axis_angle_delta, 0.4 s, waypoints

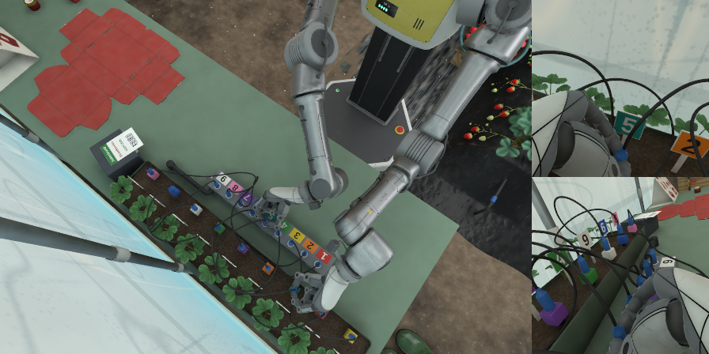R 811 51 867, 76 10 -64, 11 -99 -3, 2, tips 18 38 122, 19 65 123, 7 49 67, -11 47 60. L 903 222 923, 35 -62 -70, -86 -51 3, 0, tips 18 -40 122, 19 -64 123, 7 -48 68, -11 -47 60. Base. Camera 932 191 1817, -23 -23 -95, -63 78 -3

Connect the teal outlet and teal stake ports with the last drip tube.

right position: -2.0 0.9 3.3; rotation: -0.06 0.02 1.00 5.1; gripper: 0.7; thumb: -0.1 -0.4 0.0; index: -0.1 0.4 0.0; middle: 0.0 -0.1 0.2; ring: 0.0 -0.1 0.2
left position: 0.0 0.0 -0.6; rotation: 0.01 1.00 0.01 0.3; gripper: 0.0; thumb: 0.3 -2.6 -1.2; index: 0.4 2.3 -1.4; middle: 0.0 0.0 0.0; ring: 0.0 0.0 -0.1
base: 0.0 0.0 0.0
